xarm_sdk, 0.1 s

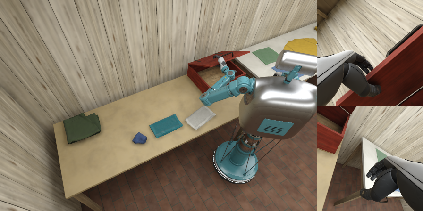R 443 -125 1032, 5 0 -100, 99 15 5, 36, tips 15 21 124, 21 72 125, 4 72 125. L 442 420 1178, 65 51 -56, -44 -35 -83, 47, tips 15 -16 124, 21 -77 125, 4 -78 125. Base. Camera -998 552 2299, 59 17 -78, 23 -97 -4
right.set_servo_cartesian([443.3, -124.7, 1032.0, 177.0, 0.3, 98.4])
right.set_gripper_position(317)
right.move_thumb(15.0, 21.3, 123.9)
right.move_index(20.7, 72.0, 125.1)
right.move_middle(4.0, 72.3, 125.0)
left.set_servo_cartesian([441.7, 420.0, 1178.4, -123.9, -0.1, -51.8])
left.set_gripper_position(412)
left.move_thumb(14.9, -15.9, 124.1)
left.move_index(21.4, -77.2, 125.1)
left.move_middle(4.0, -77.7, 124.8)
base.move(0.0, 0.0, 0.0)

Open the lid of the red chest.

right.set_servo_cartesian([443.3, -124.8, 1032.3, 177.0, 0.3, 98.4])
right.set_gripper_position(319)
right.move_thumb(14.7, 21.2, 124.1)
right.move_index(20.7, 72.8, 125.4)
right.move_middle(4.1, 71.6, 125.0)
left.set_servo_cartesian([454.3, 431.0, 1197.5, -126.6, -0.2, -51.8])
left.set_gripper_position(279)
left.move_thumb(15.5, -23.5, 123.4)
left.move_middle(4.0, -77.2, 124.8)
base.move(-0.2, 0.2, 0.0)
